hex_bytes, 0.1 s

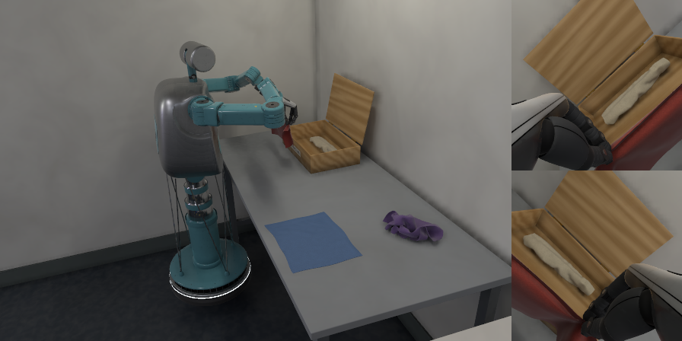R 104 712 1951, 0 100 -1, 96 0 28, 0, tips 14 38 125, 20 51 126, 5 52 126. L 41 712 2170, -1 100 -1, -96 -1 -28, 0, tips 15 -39 125, 20 -47 124, 7 -50 126. Base. Camera 963, -4 44 90, 100 8 0

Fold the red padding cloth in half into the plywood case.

800800800800800800FFF800800800800800800800800800800800800800800800FF08008008008008008008008008007FA7F0800
